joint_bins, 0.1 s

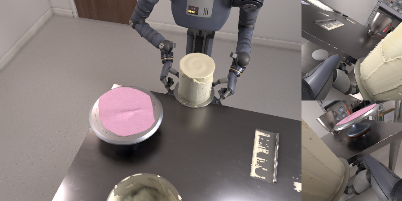R joints -19 29 -40 130 154 46 -63, 361 -40 -6, 37 77 -52, 85 -51 -15, 48, tips 15 5 125, 15 92 125, 6 44 74, -10 40 66, -21 39 60. L joints -37 4 4 133 33 -42 44, 362 147 -6, 36 -77 -53, -85 -51 16, 47, tips 16 -6 125, 15 -92 125, 6 -43 74, -10 -40 66, -21 -39 60. Torso joints 765. Camera 1335 148 1034, -62 -21 -76, -29 96 -3

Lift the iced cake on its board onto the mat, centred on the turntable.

154 147 104 127 136 130 147 134 128 128 128 128 128 128 128 128 128 128 128 128 128 128 128 133 142 124 125 135 126 133 133 128 129 128 128 128 128 128 128 128 128 128 128 128 128 128 128
